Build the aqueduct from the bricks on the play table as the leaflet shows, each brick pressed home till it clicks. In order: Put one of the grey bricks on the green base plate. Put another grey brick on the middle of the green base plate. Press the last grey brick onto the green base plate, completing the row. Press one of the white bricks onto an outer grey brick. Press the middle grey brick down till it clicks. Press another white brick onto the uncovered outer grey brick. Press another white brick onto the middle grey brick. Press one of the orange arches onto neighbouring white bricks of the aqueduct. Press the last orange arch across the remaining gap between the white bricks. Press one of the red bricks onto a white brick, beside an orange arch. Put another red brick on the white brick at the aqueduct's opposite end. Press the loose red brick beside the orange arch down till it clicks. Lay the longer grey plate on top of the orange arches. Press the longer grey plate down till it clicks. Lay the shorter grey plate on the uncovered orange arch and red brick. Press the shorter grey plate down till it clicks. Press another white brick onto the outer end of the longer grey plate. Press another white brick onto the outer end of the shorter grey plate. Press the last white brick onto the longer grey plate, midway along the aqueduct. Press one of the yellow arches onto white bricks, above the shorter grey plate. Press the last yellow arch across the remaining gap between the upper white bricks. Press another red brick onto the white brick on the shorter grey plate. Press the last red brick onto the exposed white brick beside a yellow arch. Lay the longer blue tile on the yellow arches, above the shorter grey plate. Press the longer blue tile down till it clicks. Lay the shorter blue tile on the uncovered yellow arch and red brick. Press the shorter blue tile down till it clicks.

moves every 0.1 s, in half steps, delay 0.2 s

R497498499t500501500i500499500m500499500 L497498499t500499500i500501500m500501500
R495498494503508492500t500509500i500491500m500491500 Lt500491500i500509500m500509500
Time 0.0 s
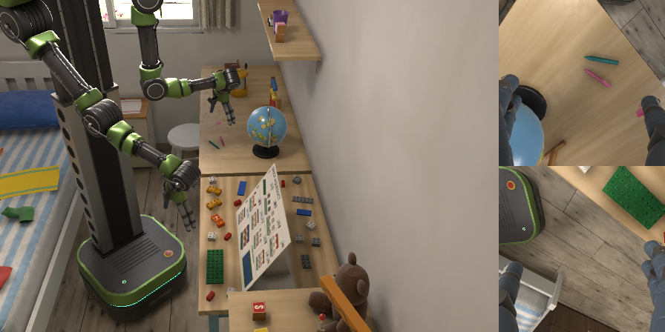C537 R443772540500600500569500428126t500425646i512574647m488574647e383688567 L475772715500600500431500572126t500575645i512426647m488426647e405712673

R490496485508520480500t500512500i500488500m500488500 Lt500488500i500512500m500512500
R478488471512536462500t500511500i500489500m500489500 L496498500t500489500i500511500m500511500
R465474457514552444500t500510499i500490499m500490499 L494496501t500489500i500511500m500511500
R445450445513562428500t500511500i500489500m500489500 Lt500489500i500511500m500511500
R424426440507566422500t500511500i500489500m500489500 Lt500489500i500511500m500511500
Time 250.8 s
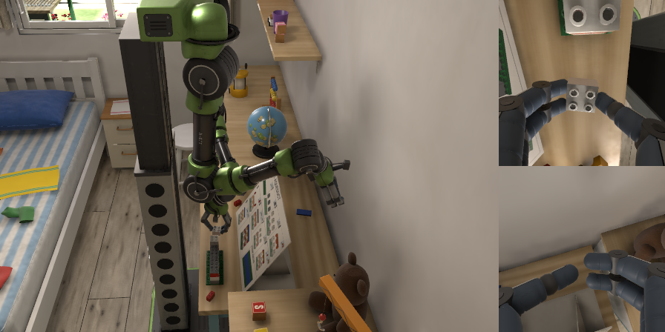C537 R573720503551585486485493401006t500488629i512511630m488511631e469712515 L476807559499600498400499509025t500521644i512479646m488479646e467712631

B449500500
B445500500
B450500500
B462500500
B479500500
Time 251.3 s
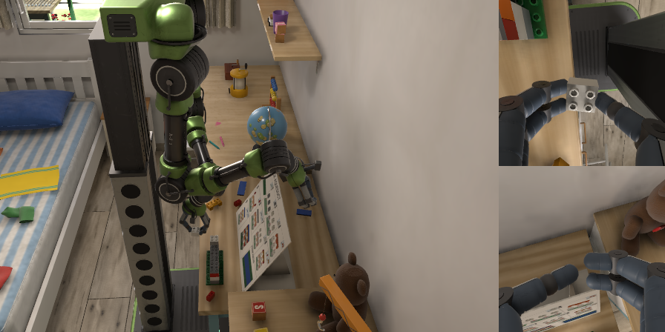C537 R553719502551585486485493401006t500488629i512511630m488511631e448712514 L455807558500600498400500509025t500521644i512479646m488479646e447712629

B491498500
R521506503 B490491500
B479480500
B466471500
B457465500
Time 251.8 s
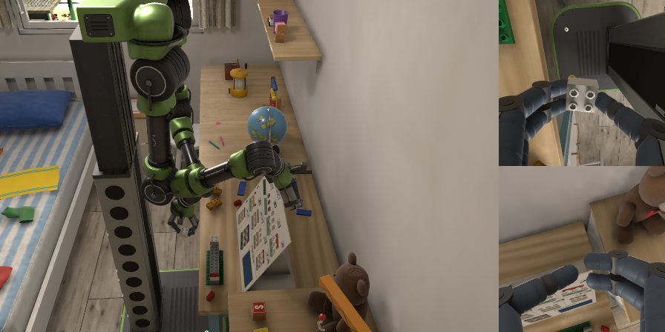C537 R542720500551585486485493401006t500488629i512511630m488511631e438712511 L444807556499600498400499509025t500521644i512479646m488478646e435712627

B453462500
B455463500
B461468500
B471476500
B483486500
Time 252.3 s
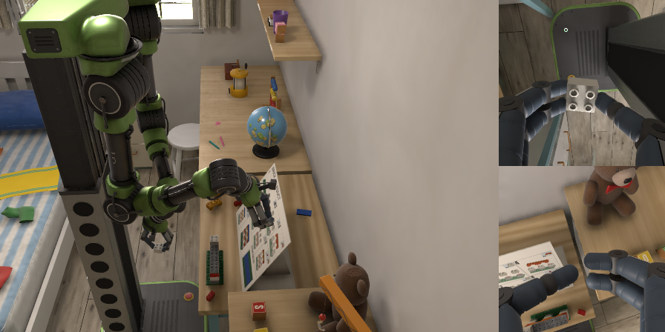C537 R518719478552585487485494401006t500488629i512511630m488511631e417712492 L420807534500600499400500509025t500521644i512479646m488479646e416712608

hold
hold
Lt500480492i500520492
L500500500
hold
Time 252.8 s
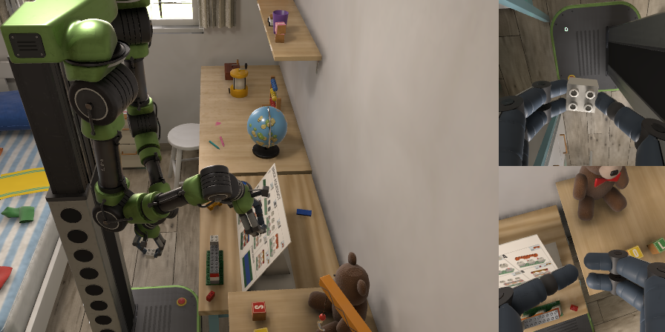C537 R514719474551585486485493401006t500488629i512511630m488511631e410712484 L416807529499600498400500509025t500521644i512479646m488479646e408712601

hold
hold
hold
hold
hold
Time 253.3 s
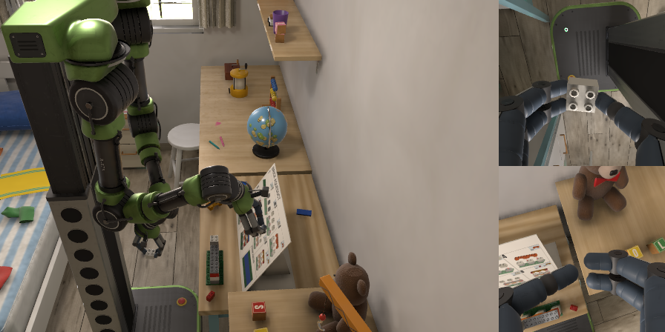C537 R514719473551585486485493401006t500488629i512511630m488511631e410712485 L416807529499600498400500509025t500521644i512479646m488479646e408712600

hold
hold
hold
L521494492500498500500
L547486483501496498500
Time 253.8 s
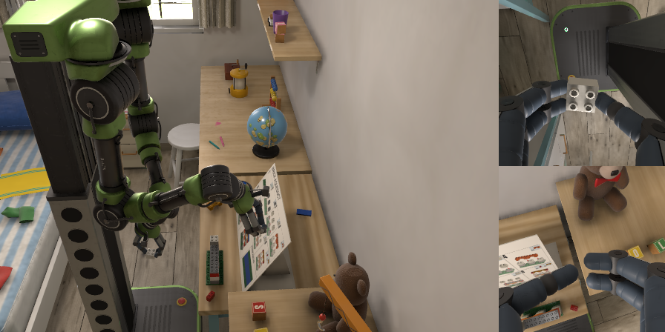C537 R514719473551585486485493401006t500488629i512511630m488511631e410712484 L416807529499600498400499509025t500521644i512479646m488479646e408712600

L580476472501494498500
L603470464501494498500
L621466457501492498500
L631462455503492499500
L636462453503490497500
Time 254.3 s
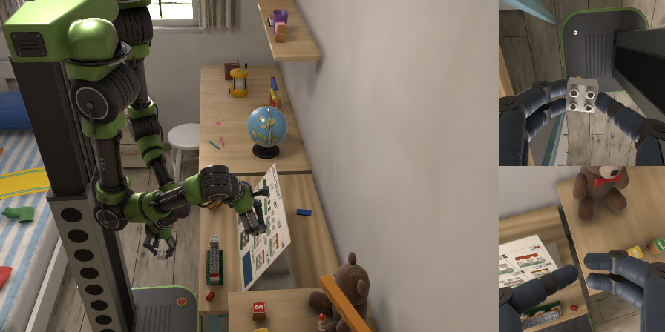C537 R514719473551585486485493401006t500488629i512511630m488511631e410712484 L429804524500600498400500506025t500521644i512479646m488479646e409712595

L639462452503490497500
L639462452502490496500
L636464453502492496500
L626470457501492498500
L607480464501492498500
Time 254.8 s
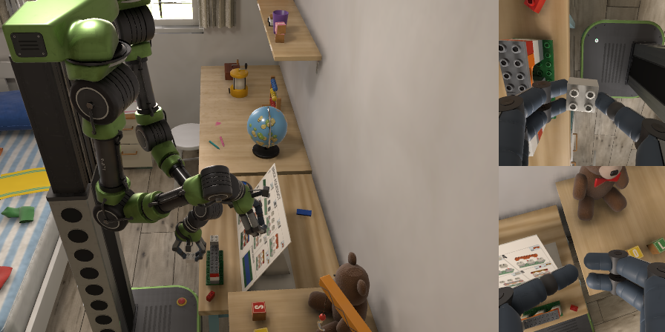C537 R514720473551585486485493401006t500488629i512511630m488511631e410712484 L458796514501600500400501499025t500521644i512479646m488479646e421711579

L577502475
L547518483
L520522494
hold
hold
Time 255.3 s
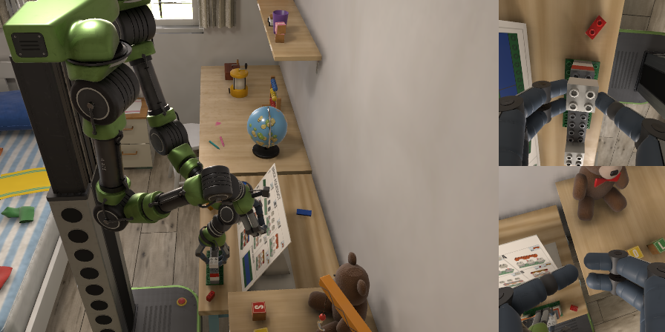C537 R514720473551585486485493401006t500488629i512511630m488511631e410712485 L476795508501600500400501495025t500521644i512479646m488479646e437705566

L499500502
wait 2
L496504500501500498500
L492510499
L492510499
L494508499
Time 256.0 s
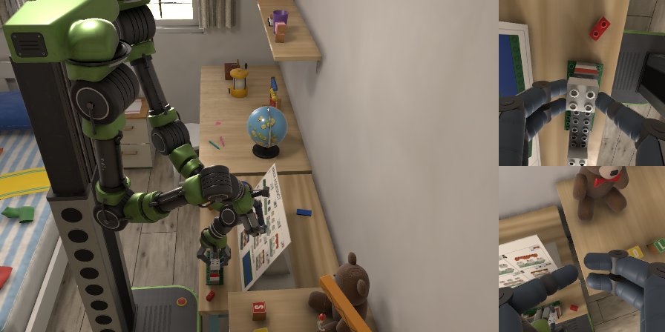C537 R514720473551585486485493401006t500488629i512511630m488511631e410712485 L477797508502600500400502495025t500521644i512479646m488479646e438704564

L497506501
L497508501
L499510502
L497514503
L497516503
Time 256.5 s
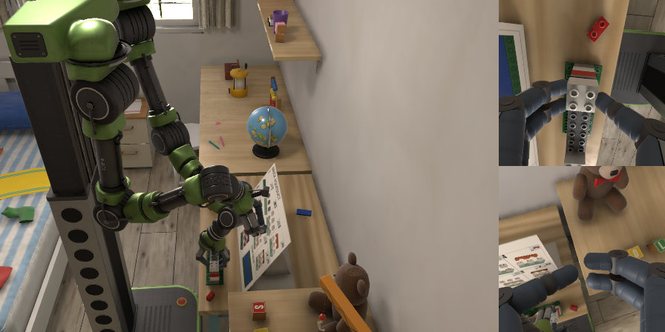C537 R514720473551585486485493401006t500488629i512511630m488511631e410712485 L476799508502600501400502495025t500521644i512479646m488479646e438704563

L497516503t500479492i500520492m500520493
L497514503
hold
hold
hold
L498506504t500489497i500511497m500511497
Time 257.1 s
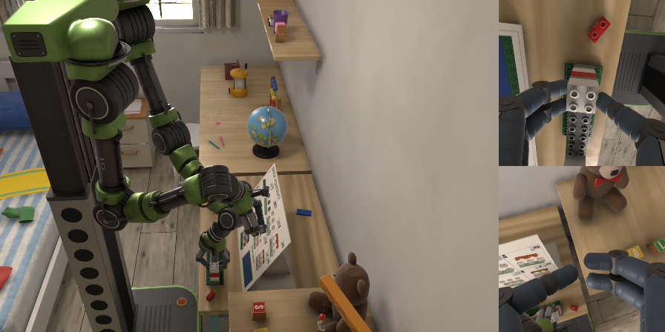C537 R514719473551585486485493401006t500488629i512511630m488511631e410712485 L476800507502600500400502495025t500521644i512479646m488479646e439703563

L499502502t500500501i500501500m500501500
L499500502t500501500i500499500m500499500
Lt500502500i500497500m500497500
Lt500503499i500496500m500496500
Lt500505500i500493500m500493500
Lt500506500
Lt500504501
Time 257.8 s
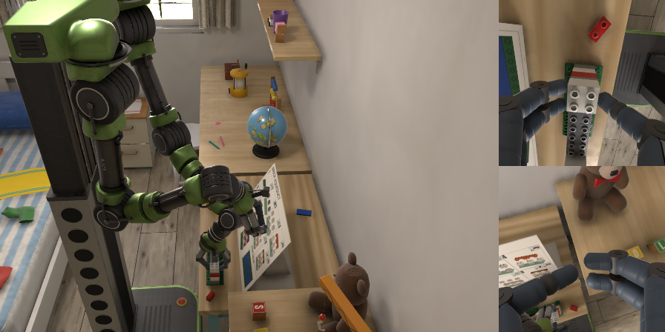C537 R514720473551585486485493401006t500488629i512511630m488511631e410712484 L476800507502600500400502495031t500525645i512477646m488477646e439703563

hold
L497498501t500501501i500499501
L497488501
L499476502
L498458510500498500500
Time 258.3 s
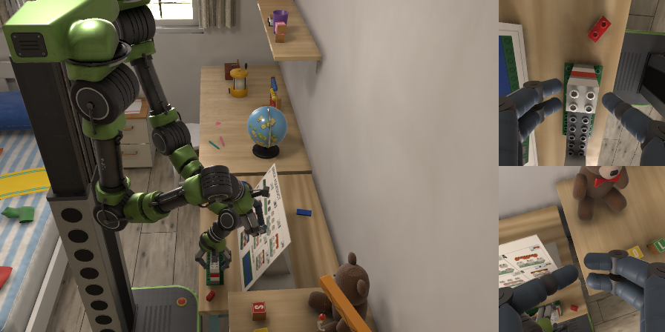C537 R514719473551585486485493401006t500488629i512511630m488511631e410712485 L476800507502600500400502495043t500531645i512470646m488471646e439703563

L498446525500496500500
L492450564500492500500
L489466604500488500500
L487484639500486500500
L486496656500484500500
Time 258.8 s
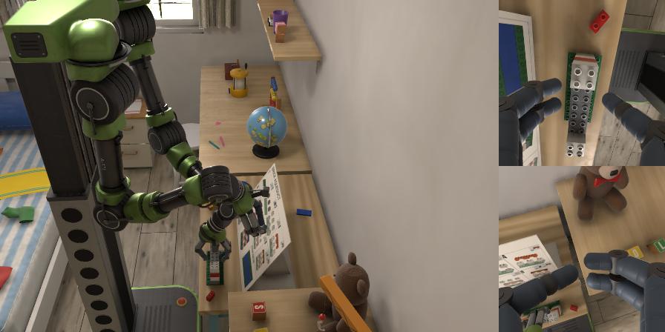C537 R514720473551585486485493401006t500488629i512511630m488511631e410712485 L476793511502600500400502493044t500531646i512470647m488471646e434706569

L484508661502482501500
L484518661502482501500
L485528659502482501500
L485534659502484501500
L485538657500486500500
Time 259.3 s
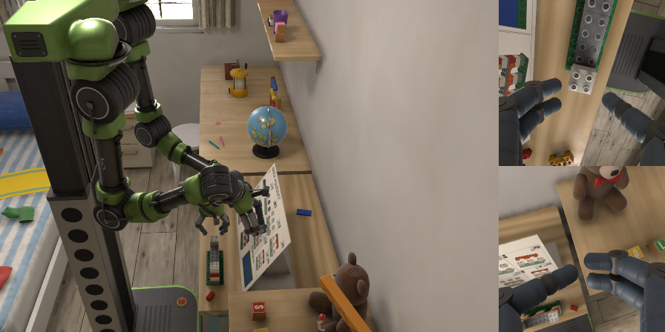C537 R514719473551585486485493401006t500488629i512511630m488511631e410712485 L473792544501600500402501480044t500531646i512470647m488471646e419712587

L485542657500488500500
L485540657503490499500
L487538658503492499500
L487534660503494499500
L487528660502494501500
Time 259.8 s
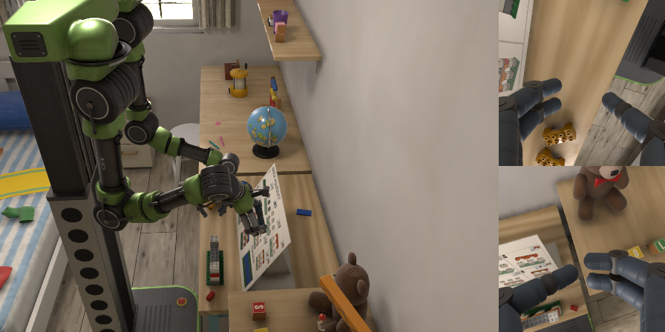C537 R514719473551585486485493401006t500488629i512511630m488511631e410712484 L471799573501600500404501472044t500531646i512470647m488471646e408712592

L488520663
L488512663
L489506664
L489500664502502501500
L490496666
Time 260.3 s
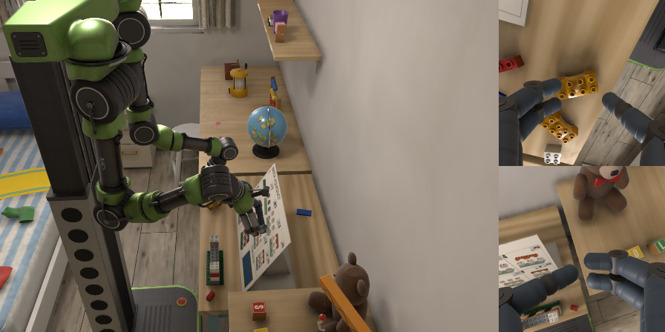C537 R514719473551585486485493401006t500488629i512511630m488511631e410712484 L469805609501600499405501468044t500531646i512470647m488471646e409712592

L489494664
L490500648502502501500
L491508625
L495518587502504501500
L496524553
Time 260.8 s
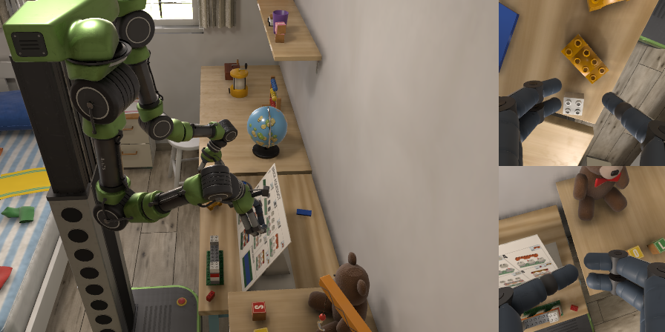C537 R514719473551585486485493401006t500488629i512511630m488511631e410712485 L467805641501600499405501469044t500531646i512470647m488471646e420712598

L498518523
hold
L499502502502500501500
hold
hold
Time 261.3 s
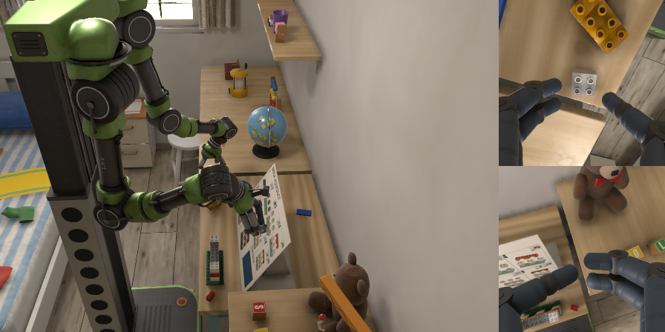C537 R514719474551585486485493401006t500488629i512511630m488511631e410712485 L466808650500600499405500470044t500531646i512470647m488471646e426710606

hold
L498516499
L497534497
L497546497
L497544497t500496500i500505500m500504501
L498532499t500489500i500511500m500511501
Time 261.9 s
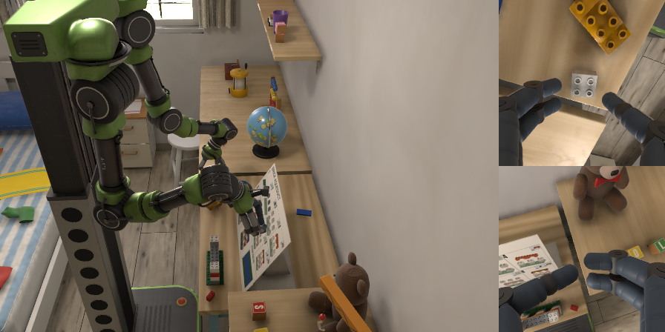C537 R514719473551585486485493401006t500488629i512511630m488511631e410712485 L466811650500600500405500470044t500531646i512470647m488471646e428710607

L498520499t500493498i500506498m500505499
Lt500498500i500503500m500503500
Lt500497499i500503499m500504499
Lt500487496i500510497m500511497
Lt500477491i500518494m500519494
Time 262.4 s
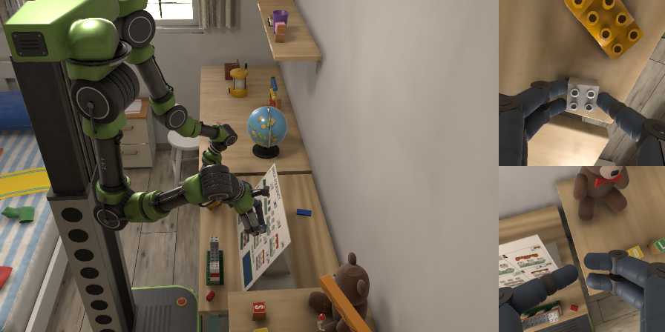C537 R514719474551585486485493401006t500488629i512511630m488511631e410712485 L466817650500600500405500470030t500524645i512477646m488477647e432708610

Lt500473488i500522492m500522492
hold
Lt500476490i500521493
Li500520493m500521492
hold
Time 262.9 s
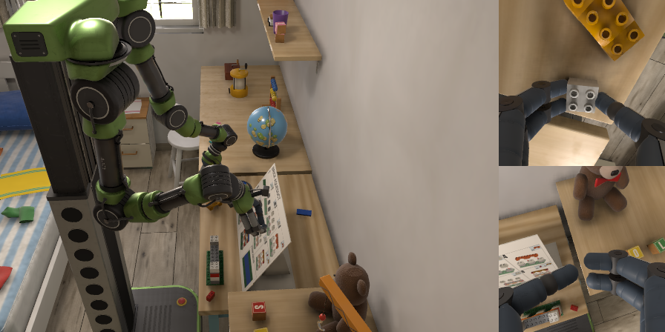C537 R514719474551585486485493401006t500488629i512511630m488511631e410712485 L466817650500600500405500470025t500521644i512479646m488479646e432708610

hold
L497498497t500477491m500520493
hold
Lt500478491i500519493
hold
hold
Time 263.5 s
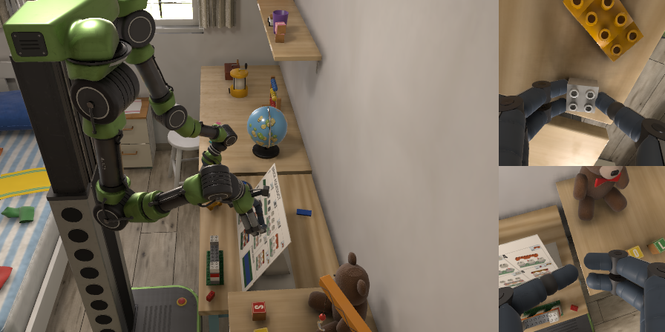C537 R514719473551585486485493401006t500488629i512511630m488511631e410712485 L466817649500600500405500470025t500521644i512479646m488479646e431708610

L498492499
L498484499
L499468497
L498456490
L501450457500498500500
L504452417
L509460375501496498500
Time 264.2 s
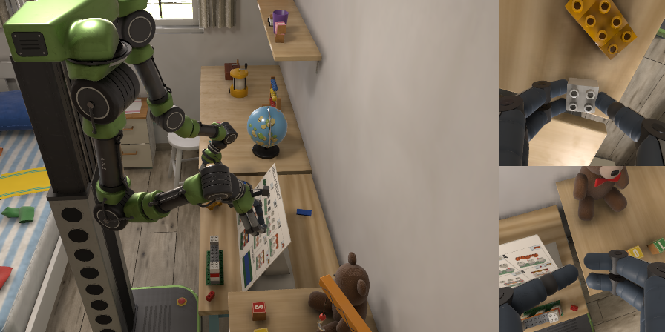C537 R514719474551585486485493401006t500488629i512511630m488511631e410712485 L466813649500600500405500470025t500521644i512479646m488479646e429709607

L512470353501496498500
L511480341
L511488336498496499500
L507492335
L507492335
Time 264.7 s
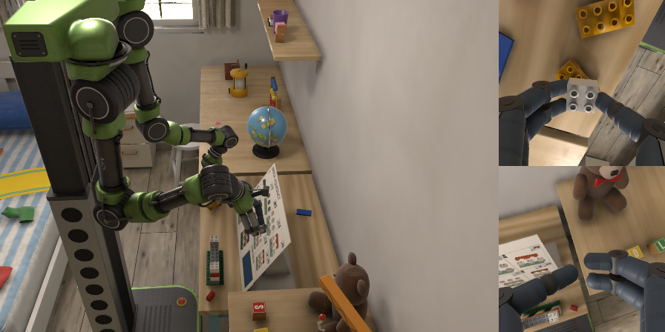C537 R514719473551585486485493401006t500488629i512511630m488511631e410712485 L468805626500600501405501468025t500521644i512479646m488479646e416712595

L506486337498498499500
L506478337
L506468337
L505460339
L506452341496502498500
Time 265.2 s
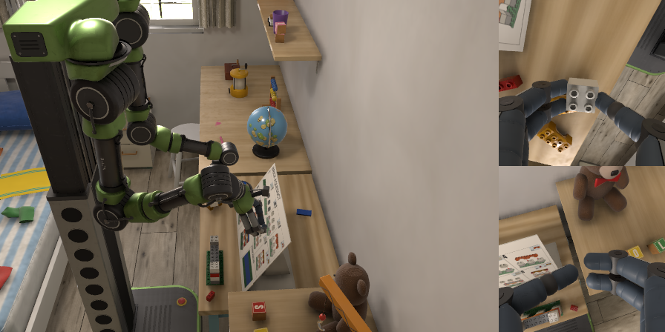C537 R514719473551585486485493401006t500488629i512511630m488511631e410712484 L470803593500600502406501466025t500521644i512479646m488479646e408712592

L506448341496506498500
L509448340496510498500
L511452341496516498500
L512464339498522499500
L513478340498530499500
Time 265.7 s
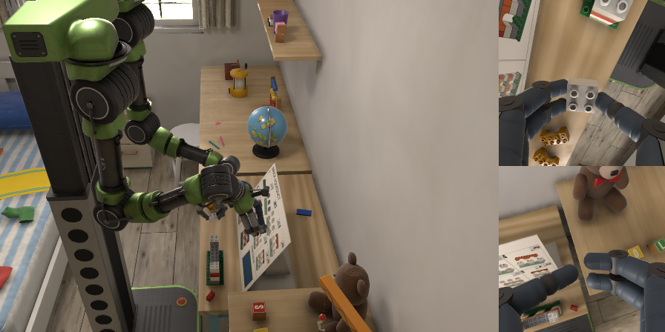C537 R514719473551585486485493401006t500488629i512511630m488511631e410712484 L472794561501600501405502469025t500521644i512479646m488479646e410712592

L512500353498532499500
L512522374497530501500
L506538411497522501500
L504542445497514501500
L500532474498508499500
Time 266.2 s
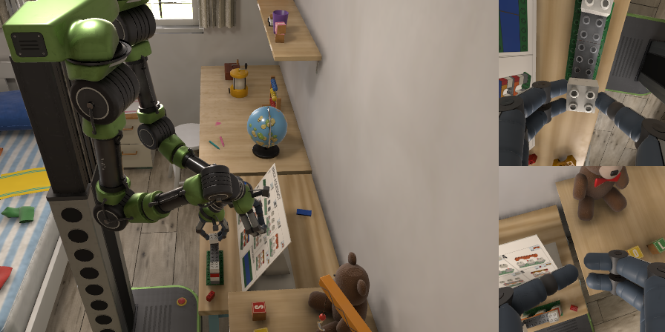C537 R514720473551585486485493401006t500488629i512511630m488511631e410712485 L474791530502600501401502487025t500521644i512479646m488479646e424711582

hold
hold
hold
hold
hold
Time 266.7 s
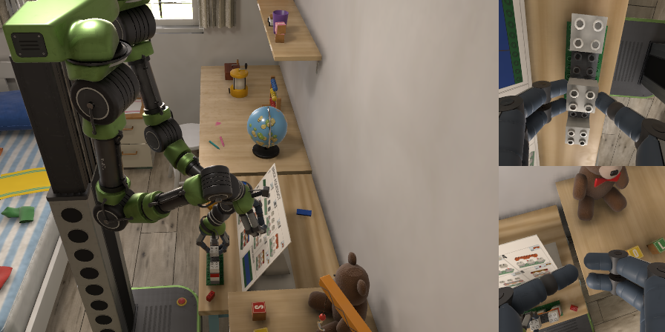C537 R514720473551585486485493401006t500488629i512511630m488511631e410712485 L475797523502600500400502494025t500521644i512479646m488479646e430709576

hold
L499500502
L498500504
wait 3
L499502502
L499506502
L499508502
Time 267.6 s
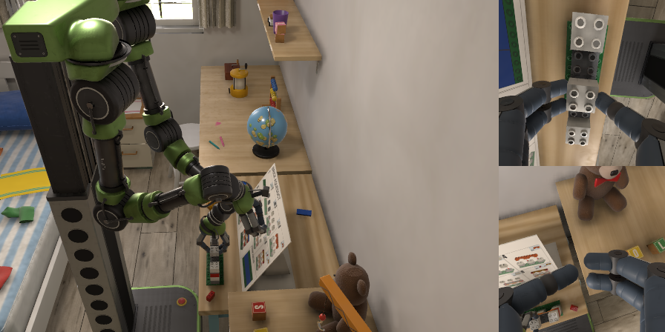C537 R514719473551585486485493401006t500488629i512511630m488511631e410712485 L475797523502600500400502494025t500521644i512479646m488479646e430709576

L497508501
L497508501
L497508501
L499510502
L499512502
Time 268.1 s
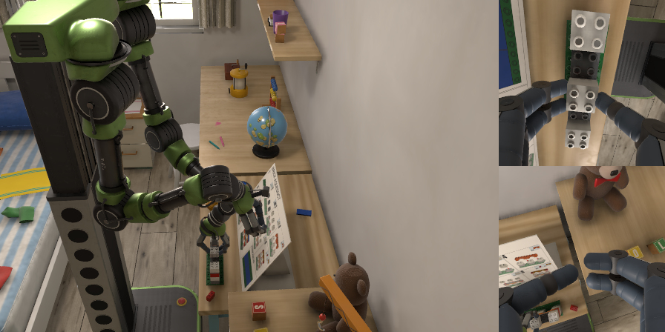C537 R514720473551585486485493401006t500488629i512511630m488511631e410712485 L475798523502600500400502494025t500521644i512479646m488479646e431709575

L497514501
L497516501
L497516503
hold
hold
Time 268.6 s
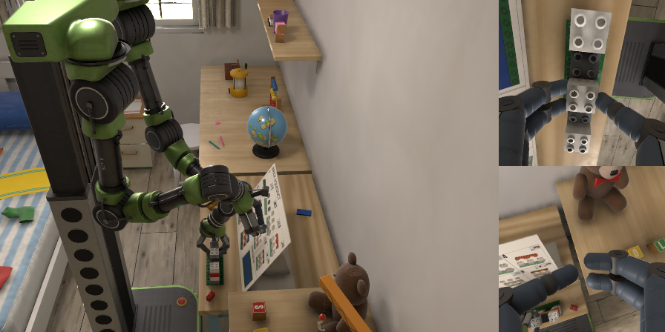C537 R514719473551585486485493401006t500488629i512511630m488511631e410712485 L475800523502600500400502494025t500521644i512479646m488479646e431708575

L497506501t500483494i500515495m500516495
L499500502t500494499i500505499m500506499
Lt500501500i500499500m500499500
Lt500502500i500498500m500498500
Lt500502500i500497500m500497500
L497500501t500503500i500496500m500496500
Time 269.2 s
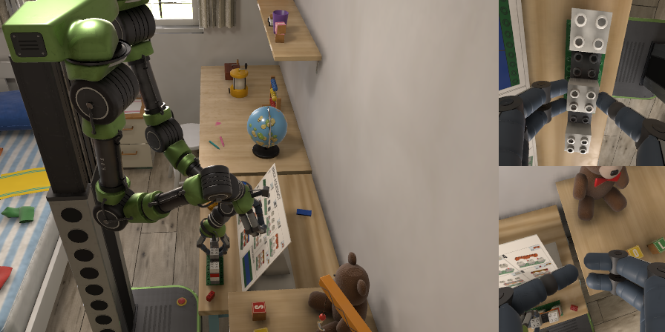C537 R514720473551585486485493401006t500488629i512511630m488511631e410712485 L475800523502600500400502494028t500523645i512478646m488478646e431709575

Lt500506500i500494500m500494500
Lt500507500
Lt500504501m500496500
L497498501i500498501
L497488501
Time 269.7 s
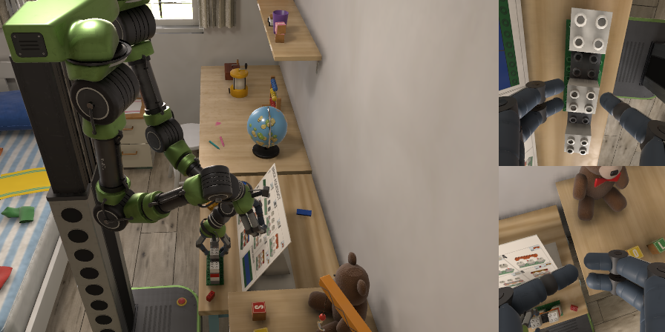C537 R514719473551585486485493401006t500488629i512511630m488511631e410712485 L475800523502600500400502494040t500530645i512472646m488472646e431709575

L499474502
L498456510500498500500
L496446524500492500500
L493456567500482500500
L490474607500470500500
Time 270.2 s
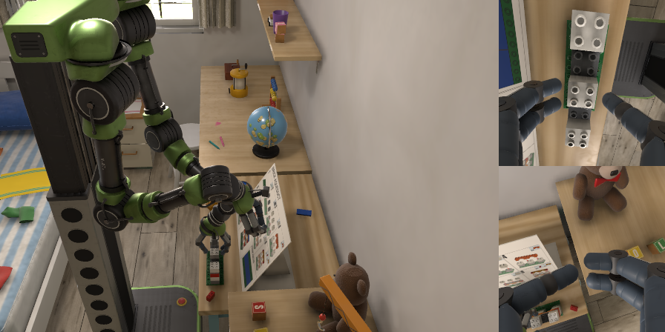C537 R514720473551585486485493401006t500488629i512511630m488511631e410712485 L475797523502600500400502494044t500531645i512470647m488470646e430709576

L486492642500460500500
L485502659500454500500
L486510666500452500500
L488514667502452501500
L489518665502452501500
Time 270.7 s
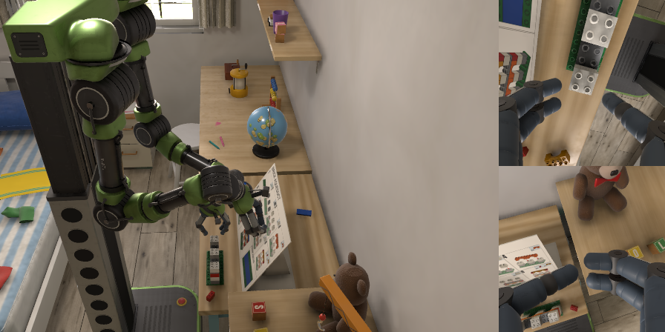C537 R514719473551585486485493401006t500488629i512511630m488511631e410712485 L474791544502600500404502474044t500531645i512470647m488470646e417712589

L489520665502452501500
L490522666502450501500
L490522668502450501500
L490524668502450501500
L490526668502452501500
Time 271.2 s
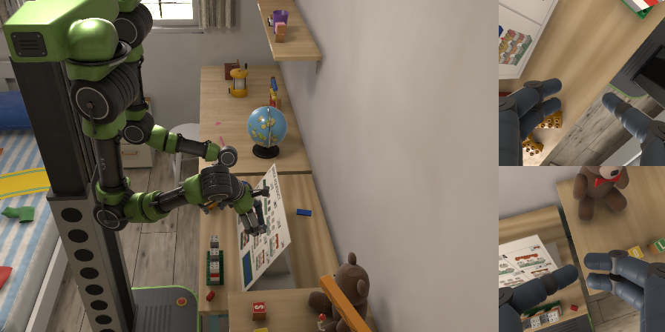C537 R514719473551585486485493401006t500488629i512511630m488511631e410712484 L472795578501600500418500443044t500531645i512470647m488470646e404712592

L490526668502452501500
L491528664502452501500
L491530651502456501500
L493534630502462501500
L493538595502474501500
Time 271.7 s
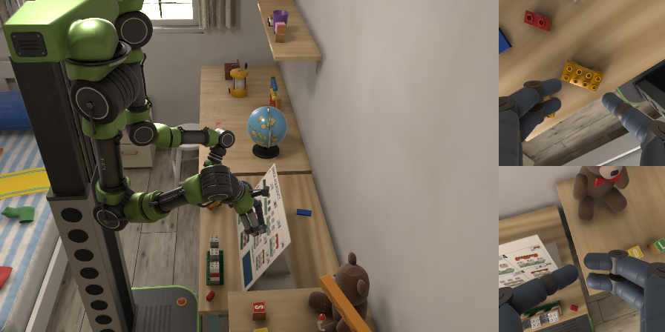C537 R514719473551585486485493401006t500488629i512511630m488511631e410712484 L470799608500600499440499420044t500531645i512470647m488470646e409712591

L497540562502484501500
L497530531503492499500
hold
hold
hold
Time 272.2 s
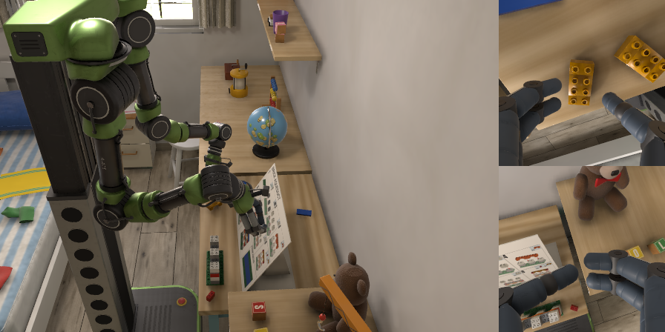C537 R514719474551585486485493401006t500488629i512511630m488511631e410712485 L469807630500600499459499409044t500531645i512470647m488470646e418712598

hold
hold
L498518499
L496534498502500501500
L495546498
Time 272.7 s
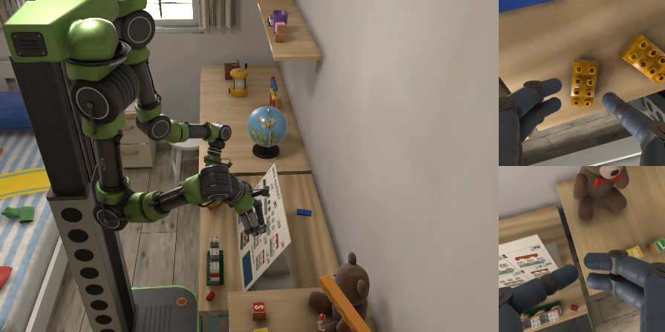C537 R514719473551585486485493401006t500488629i512511630m488511631e410712485 L469808631500600500460500409044t500531645i512470647m488470646e418712598

L496542498t500496500i500505500m500504500
L498532499t500489500i500511500m500511500
L498520499t500493498i500506498m500505499
L498510499t500498500i500503500m500502500
Lt500498500i500502500m500501500
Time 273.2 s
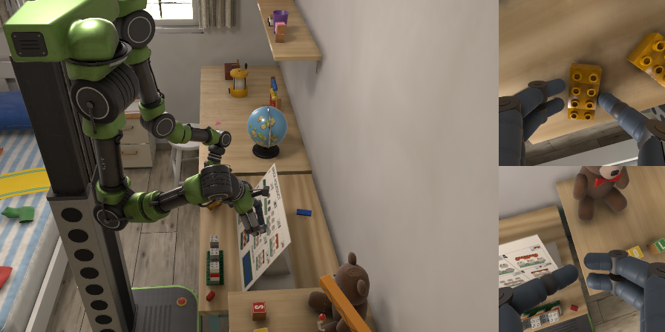C537 R514719473551585486485493401006t500488629i512511630m488511631e410712485 L469816631500600501460500409031t500525646i512476647m488476647e421711601

Lt500487497i500510498m500510498
Lt500477491i500519494m500518494
Lt500473487i500522491m500521492
Lt500476489i500521492m500520493
Lt500478491
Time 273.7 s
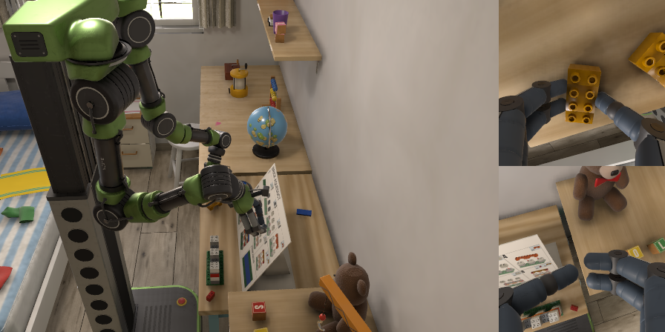C537 R514719473551585486485493401006t500488629i512511630m488511631e410712485 L469817631500600501460501409026t500521644i512478647m488478646e422711601

Lt500479491
L498496499m500519493
L498488499t500480492i500520493
L498472495
L500452491500502500500
L500440465500508500500
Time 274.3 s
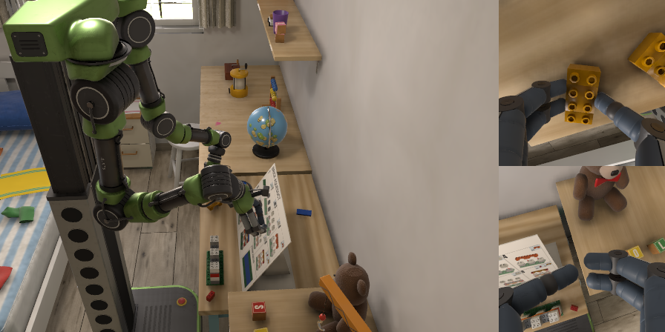C537 R514719473551585486485493401006t500488629i512511630m488511631e410712485 L469816631500600501460501409025t500521644i512478647m488478646e422711601

L502438426500520500500
L504444386500530500500
L505450358500538500500
L507456346500542500500
L506460341501544498500
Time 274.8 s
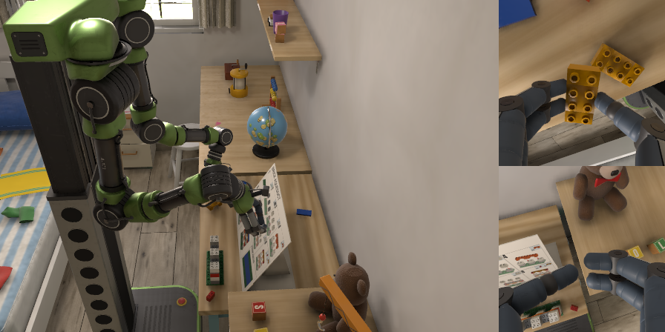C537 R514719474551585486485493401006t500488629i512511630m488511631e410712485 L469806622500600501452501412025t500521644i512478647m488478646e413712593

L506462341499544497500
L506462341499544497500
L507462339498544499500
L507462339498544499500
L508464338498544499500
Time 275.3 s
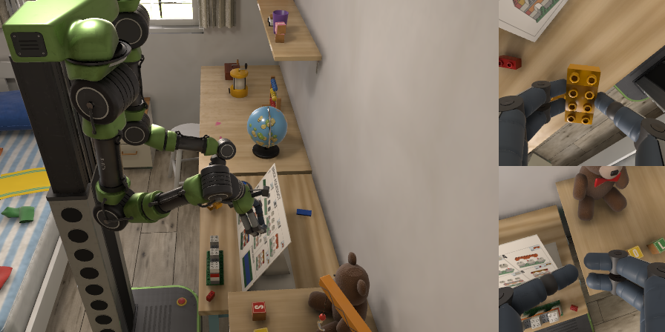C537 R514719473551585486485493401006t500488629i512511630m488511631e410712484 L471798590501600502428502431025t500521644i512478647m488478646e403712591

L508466338498544499500
L508468338498544499500
L506474337498544499500
L507478335496544498500
L507482335498542499500
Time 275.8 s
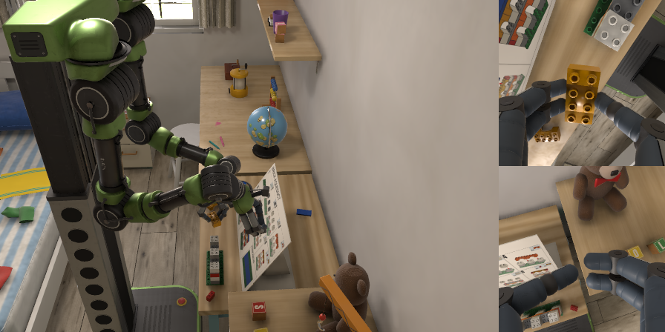C537 R514719473551585486485493401006t500488629i512511630m488511631e410712484 L473790554502600503409503459025t500521644i512478647m488478646e410712592

L507488344498540499500
L505498358499536497500
L505512389498530499500
L503526425498520499500
L501530459498512499500
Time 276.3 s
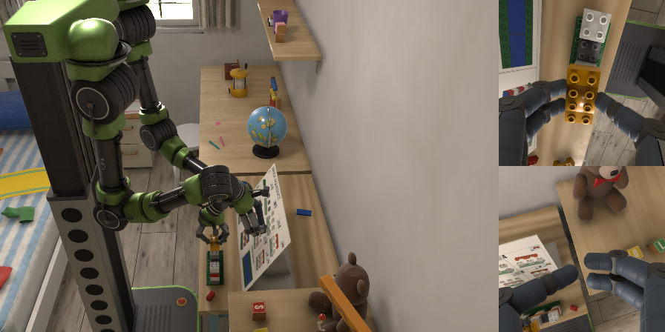C537 R514720473551585486485493401006t500488629i512511630m488511631e410712485 L475788523504600502401504486025t500521644i512478647m488478646e425710580

hold
hold
hold
hold
hold
